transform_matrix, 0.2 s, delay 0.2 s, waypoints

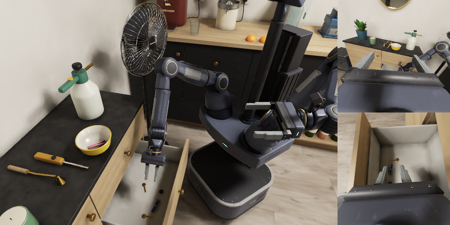R 581 -1 200, 42 46 -78, 75 -67 1, 34. L 336 266 679, 82 -56 -7, -56 -83 5, 110. Camera 797 553 1110, -38 -66 -64, -87 50 0
right matrix: 0.516 0.745 0.423 0.581 0.583 -0.667 0.464 -0.001 0.628 0.007 -0.778 0.200; gripper: 0.034
left matrix: 0.089 -0.562 0.822 0.336 0.004 -0.825 -0.565 0.266 0.996 0.054 -0.071 0.679; gripper: 0.110

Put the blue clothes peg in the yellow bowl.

right matrix: 0.537 0.714 0.449 0.573 0.557 -0.700 0.447 0.017 0.633 0.010 -0.774 0.104
left matrix: 0.087 -0.563 0.822 0.337 0.004 -0.825 -0.566 0.266 0.996 0.053 -0.070 0.678
